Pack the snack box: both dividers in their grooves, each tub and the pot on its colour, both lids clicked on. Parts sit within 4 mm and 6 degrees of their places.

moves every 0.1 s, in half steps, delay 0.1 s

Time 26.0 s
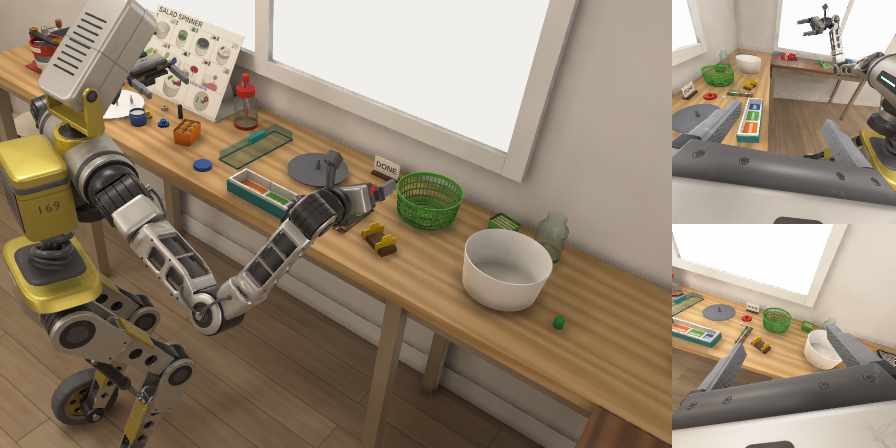C538 R527679514546528585585458468110e460723468 L400704656572517433431507428110e315741661

hold
L499502504501498502500
L497504512506496510500
L495506521510494517500
L495508530513492522500
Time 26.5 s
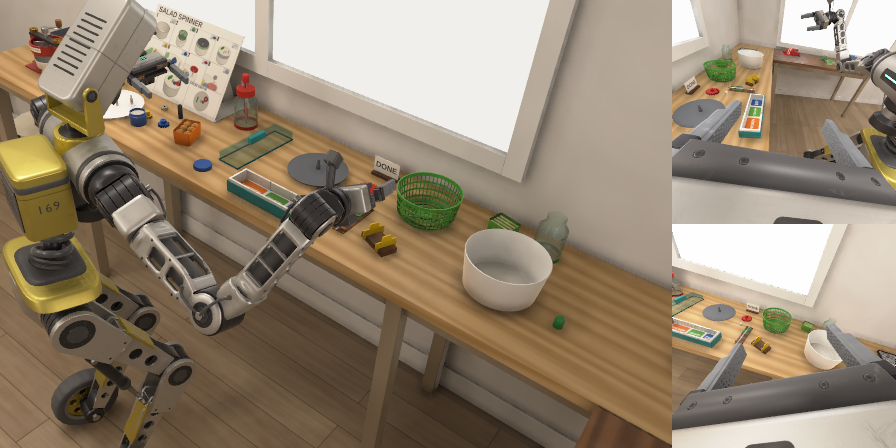C538 R527679514546528585585458468110e460723468 L399705658572523435432506427110e314739662

L493510535515490524500
L491510537516488527500
L491510537516488529500
L490510539518488529500
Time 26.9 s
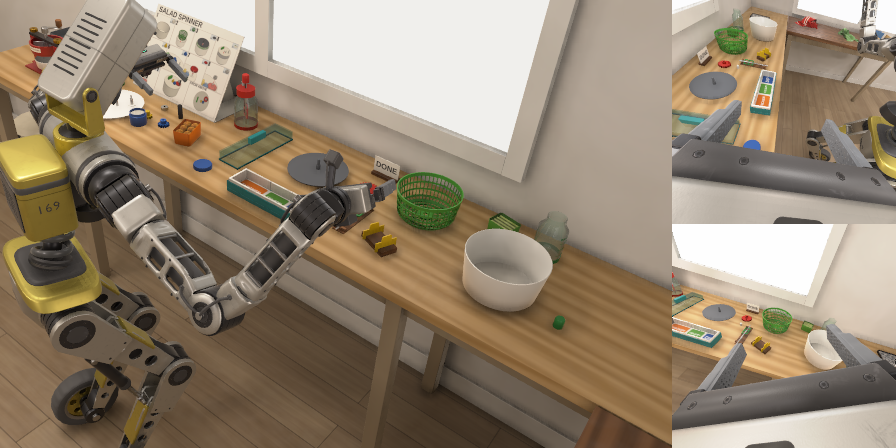C538 R527679514546528585585458468110e460723468 L398707665571544444438502422110e310728666

L490510539518488529500
L490510539518490527500
L490510539516490527500
L488512540516488527500
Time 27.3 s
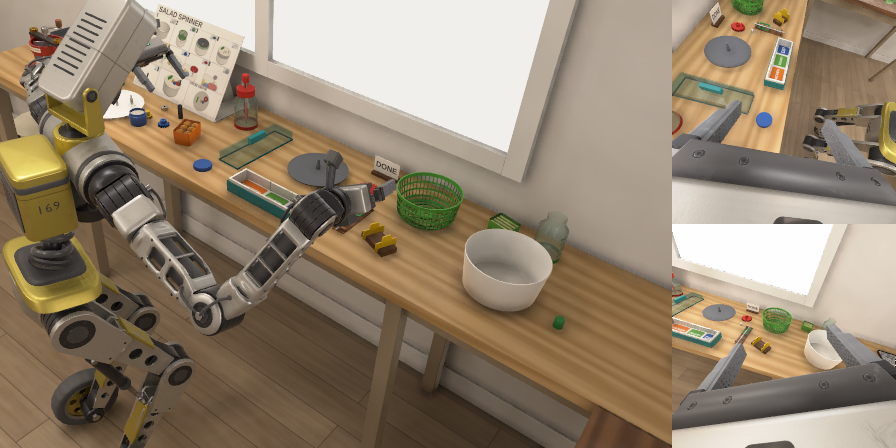C538 R527679514546528585585458468110e460723468 L395709674563565457444499417110e306713669

L486514540518488527500
L486514540518488529500
L489516536516488529500
L490518533516488527500
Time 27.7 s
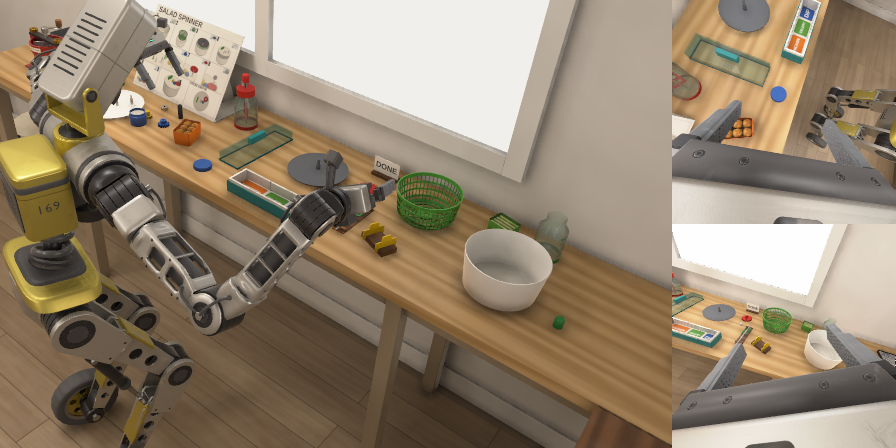C538 R527679514546528585585458468110e460723468 L392712683550582472452499412110e311709672

L492518523513492522500
L495514513509494515500
L499510506506496508500e498494500
hold
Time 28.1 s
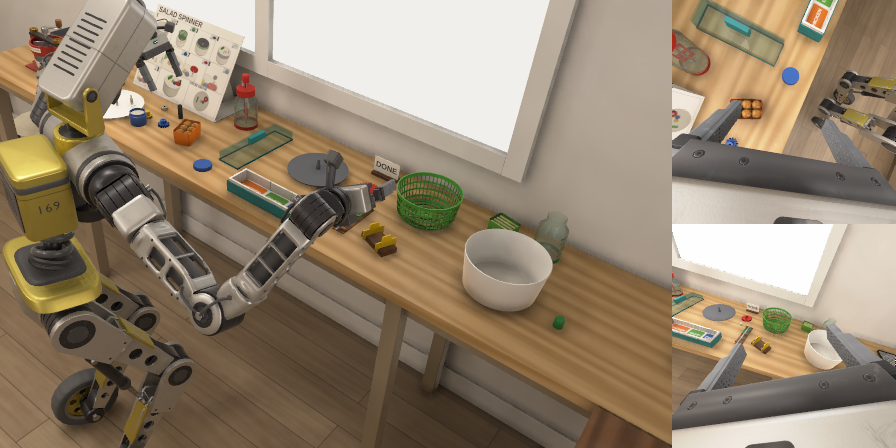C538 R527679514546528585585458468110e460723468 L391716687539590482458500409110e316709674

hold
L500500500
hold
B501500498
B505500491
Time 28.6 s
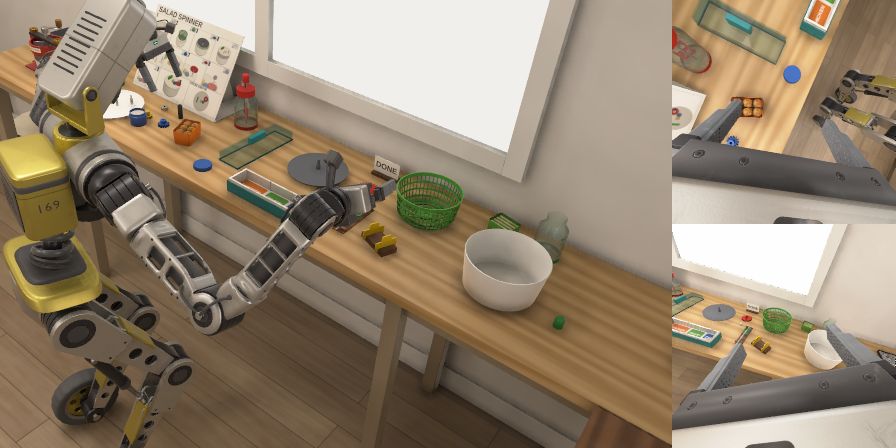C538 R527679514546528585585458468110e460723468 L391716687538591483458500409110e316708674

B510500482
B515500474
R500500498 B520499466
B524499457
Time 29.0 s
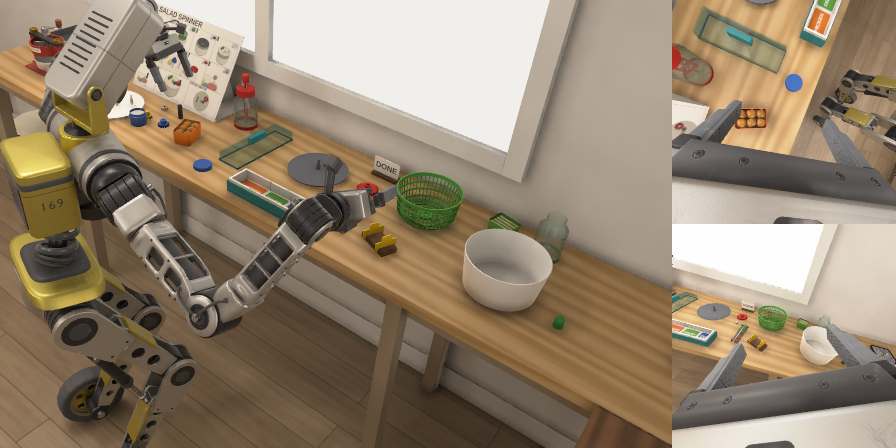C538 R528679508550527582583458463110e459723466 L400716688538591481454501411110e325708679

L504500499 B528499450
B532498444
R500502500 B535498438
B538498433
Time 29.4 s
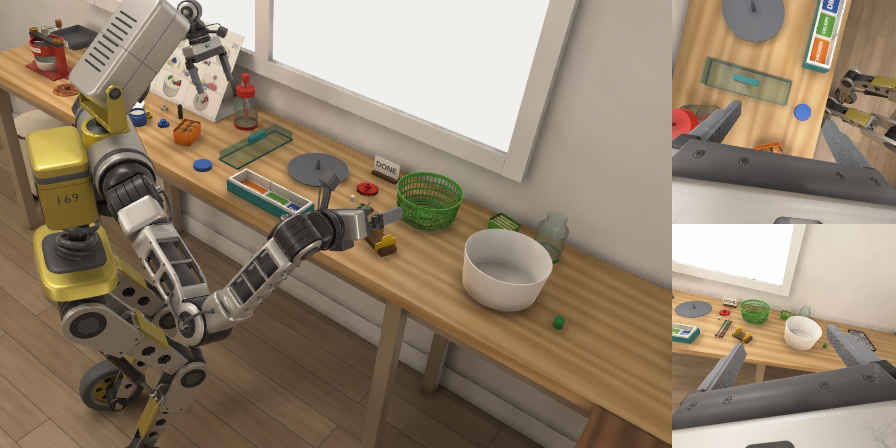C538 R529679491562527574577458451110e455723459 L431716688534591475441500420110e355709690

B540497428
R500500498 B542497425
L502500499 B544497422
B545497421
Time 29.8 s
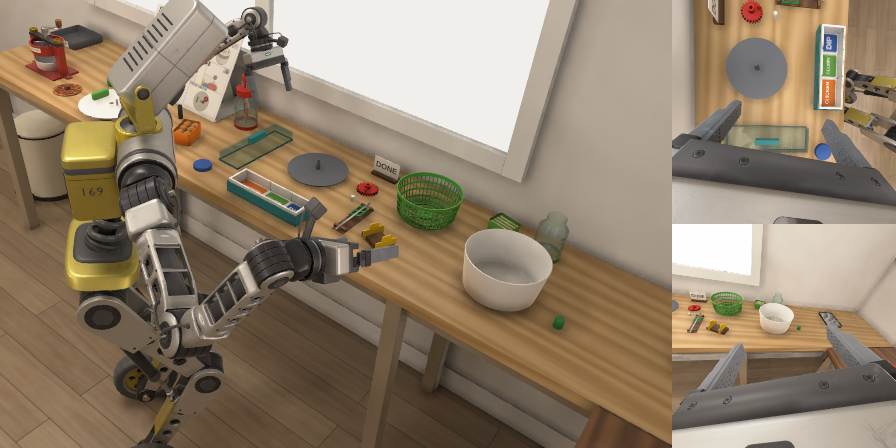C538 R527679465576527558564458436110e447723451 L475716679528591468424500435110e401709698

B545497420
B544496421
B544496422
B543497424
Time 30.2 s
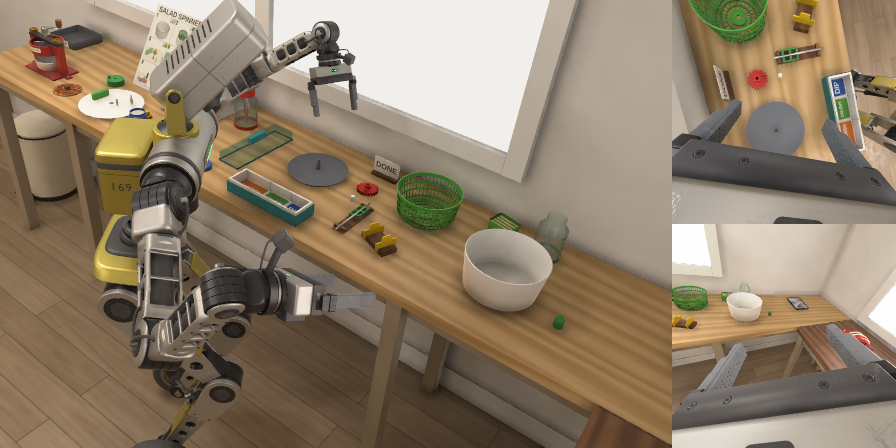C538 R518679437588527538546458422110e437723443 L520716658519591462411500455110e453709694

B541498428
B538498432
R500500500 B535498437
B532498442
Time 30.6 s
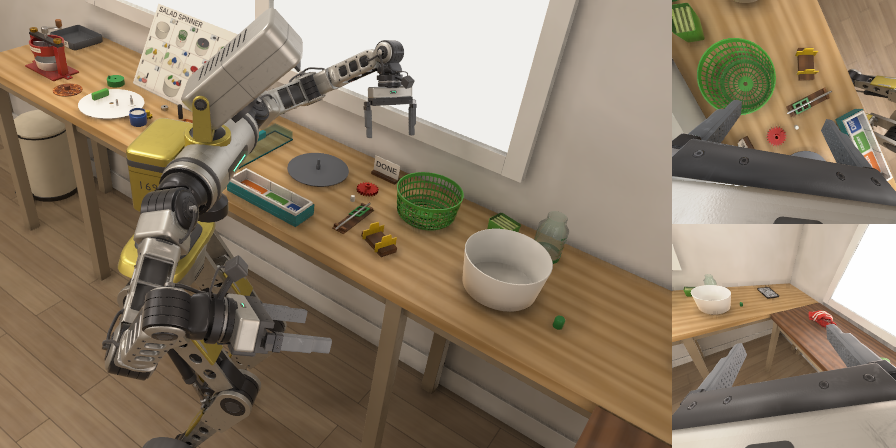C538 R504679415595527517528458413110e427723439 L556716629510591459403500476110e499709679

L498500501 B529498449
B525499456
R501500502 B520499464
B515500472
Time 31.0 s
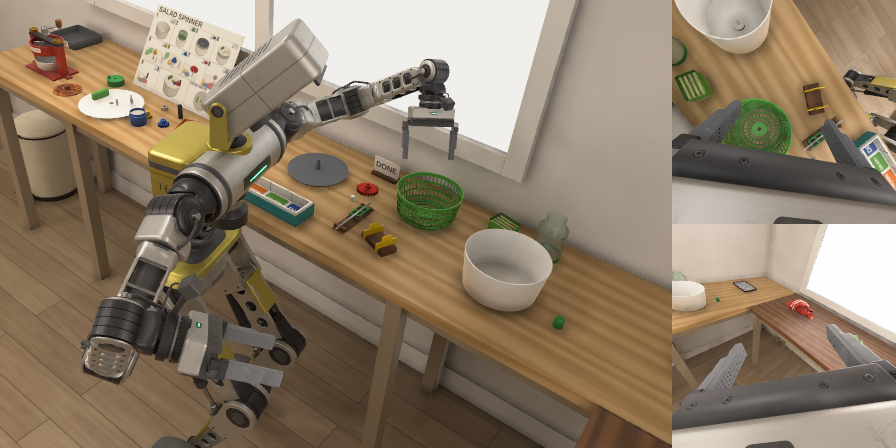C538 R491679401596527501513458410110e418723437 L576716604503591458400500492110e528709663

R500500500 B511500480
L500500502 B507500489
R502500500 L499500504
hold
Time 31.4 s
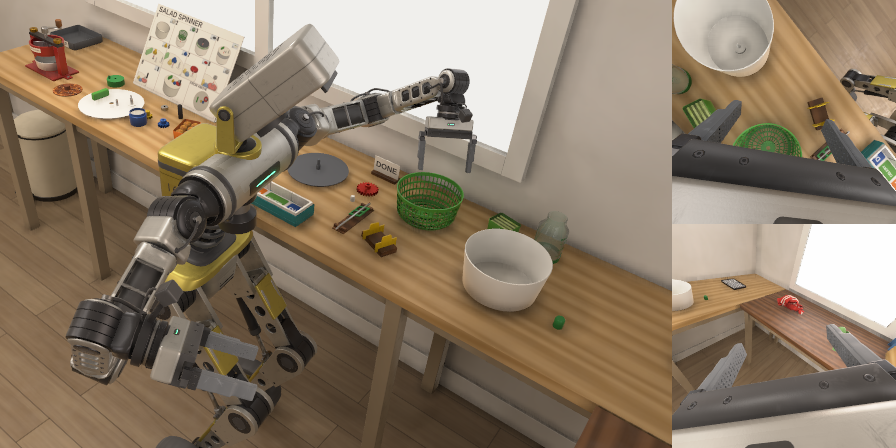C538 R485679396596528495507458409110e415723437 L583716593501591458400500499110e540708655

R500498502
L500500498
hold
hold
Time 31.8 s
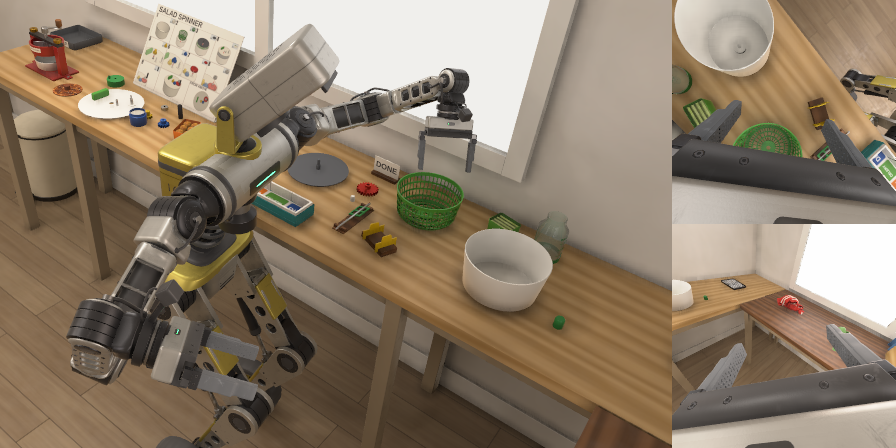C538 R486679396596528495507458409110e415723437 L583716594501591458400500499110e539708655

L517510504500494498500e497496503
L537520509503488497494e497490505
L558532516505480495500
L575540521504472493493
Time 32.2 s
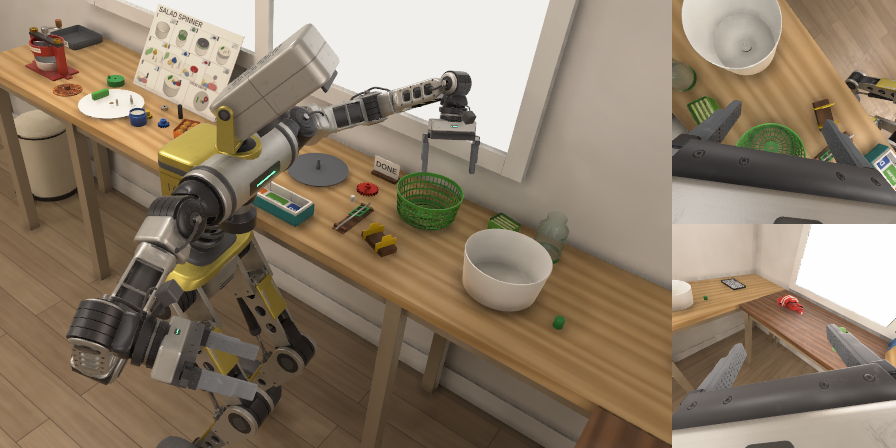C538 R485679396596528495507458409110e415723437 L587718594504591459400502495103e539707656

L585546521504470493500
L589550524506468493493
L591550524506468491500
L589550524506468491495
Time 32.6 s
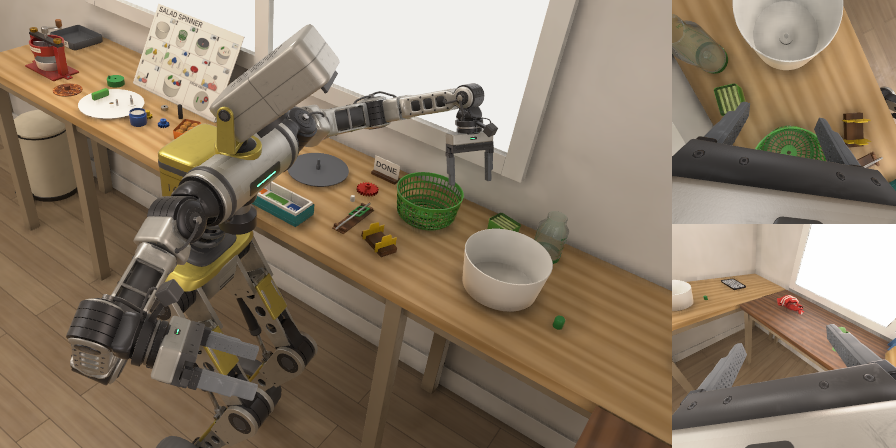C538 R485679396596528495507458409110e415723437 L605728599517592465404507473089e542710653

L585554523506468491500
L581558522506468491500
L571564520506470491500
L560566517506472491500
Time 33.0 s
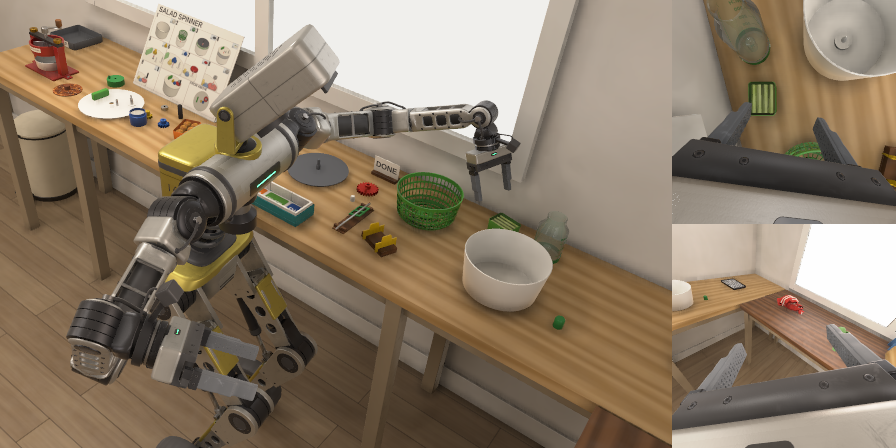C538 R485679396596528495507458409110e415723437 L624740605529592474414514451084e546714646

L538556511506478493500
L517540506503484495500
L506520501
hold
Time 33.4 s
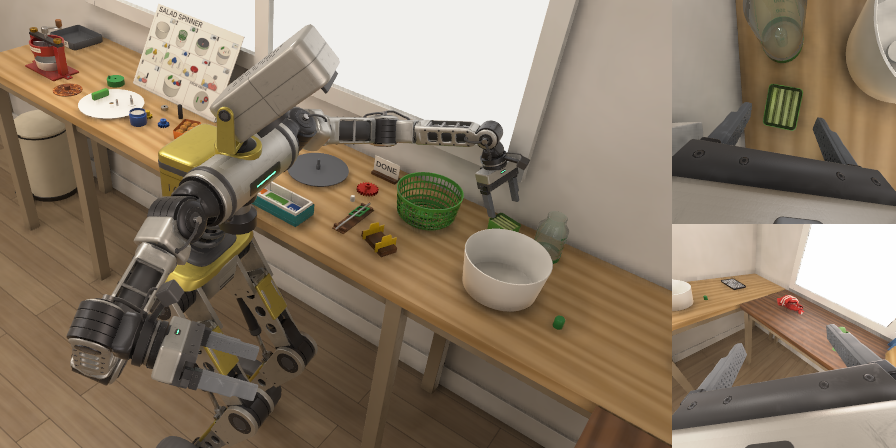C538 R486679396596528495507458409110e415723437 L633752607537591483424520438084e547718643

hold
L500500500
L500502500
L504516501500498500500
L510530500500498500496
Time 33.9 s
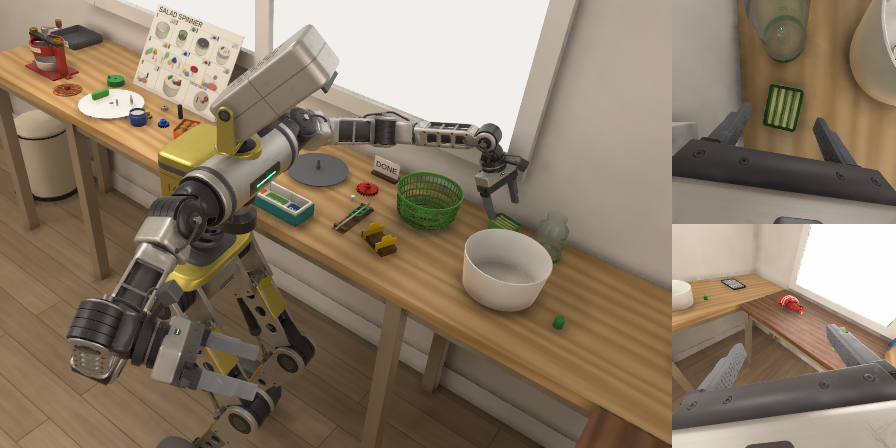C538 R485679396596528495507458409110e415723437 L633753607538591484425520438084e547718643

L513536499
L511534497
L510530494500500502496
L510526494
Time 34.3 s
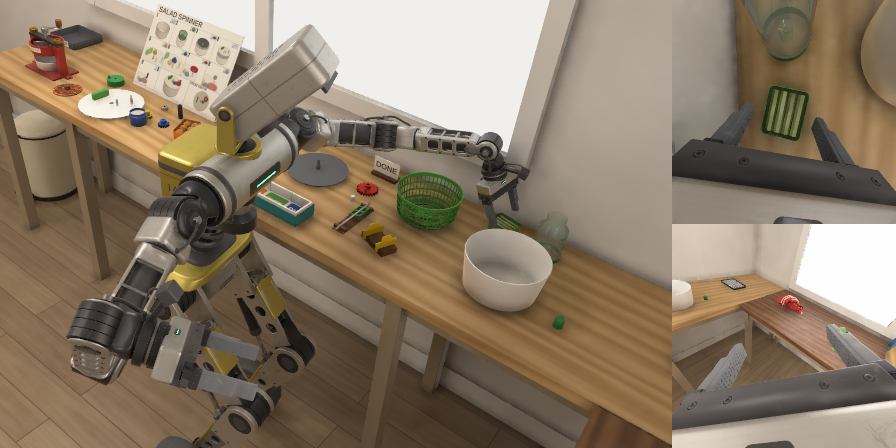C538 R486679396596528495507458409110e415723437 L636760607538591484425520437080e548720641

L507514498500500500496
hold
hold
L500500500500500500496
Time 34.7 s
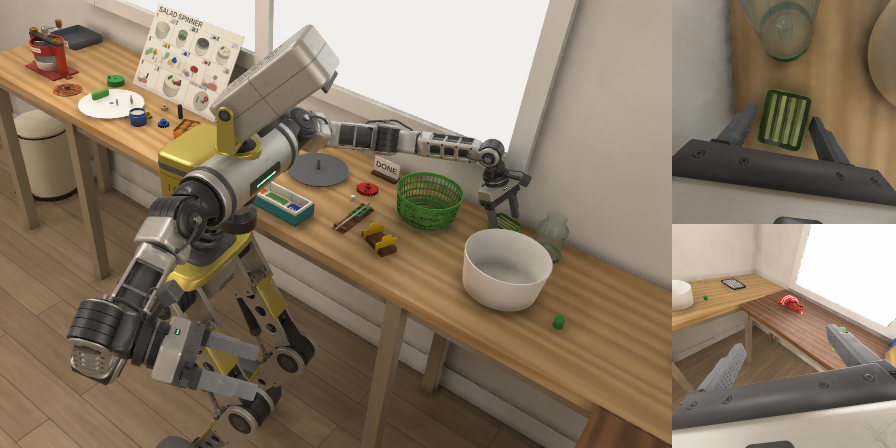C538 R485679396596528495507458409110e415723437 L637763607537591484425519437072e549721639

hold
L500500500500500500496
hold
L500500500500500500496
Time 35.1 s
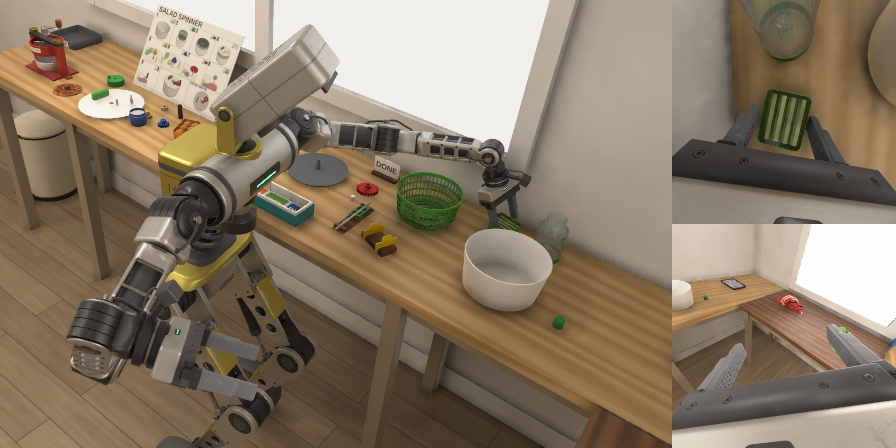C538 R485679396596528495507458409110e415723437 L637764607537591484425519437064e549721639

hold
L500500500500500500496
hold
L500500500500500500496
